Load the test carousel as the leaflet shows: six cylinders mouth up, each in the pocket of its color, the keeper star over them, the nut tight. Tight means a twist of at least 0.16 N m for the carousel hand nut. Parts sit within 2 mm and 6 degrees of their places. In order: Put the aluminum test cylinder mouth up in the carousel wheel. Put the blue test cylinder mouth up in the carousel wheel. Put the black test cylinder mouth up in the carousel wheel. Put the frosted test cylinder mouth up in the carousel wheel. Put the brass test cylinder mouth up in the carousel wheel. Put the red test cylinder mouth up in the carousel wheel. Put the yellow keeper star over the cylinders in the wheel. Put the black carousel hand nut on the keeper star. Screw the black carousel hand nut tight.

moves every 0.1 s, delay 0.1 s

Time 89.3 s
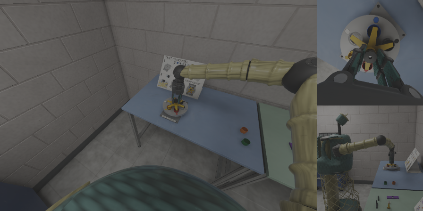C545 R530641401500600500598500481030e615545324

R500500500500552500500
R500500500500552500500e493486499
R500500500500552500500
R500500499500552500500e493487499
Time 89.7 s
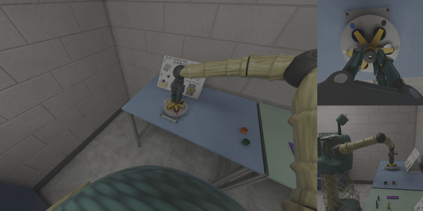C545 R530641401500600500556500417030e612539324

R500500499500552500500
R501500499500552500500e491485499
R500500499500552500500
R500500499500552500500e488483499
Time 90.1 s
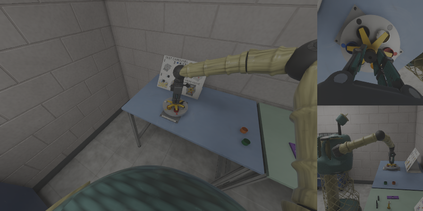C545 R530642401500600500480500402030e608533324

R500500499500552500500
R500500498500552500500e486481498
R500500498500552500500
R500500498500552500500e483481498
